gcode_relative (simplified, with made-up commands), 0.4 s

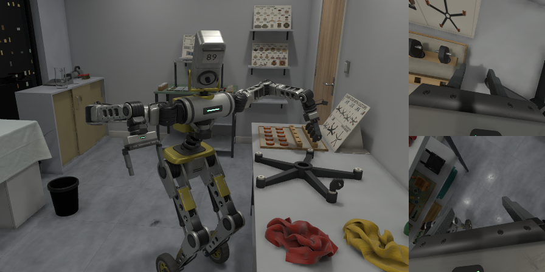R 317 -470 183, 38 0 -93, 0 -100 0, 110. L 334 557 130, 28 27 -92, 70 -72 0, 49. Base. Camera 1245 -947 634, -75 59 -31, 62 79 0

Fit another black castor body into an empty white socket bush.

T2 G91 G1 X-76.5 Y77.1 Z1.7 A-1.6 B2.0 C-0.1 S49.0
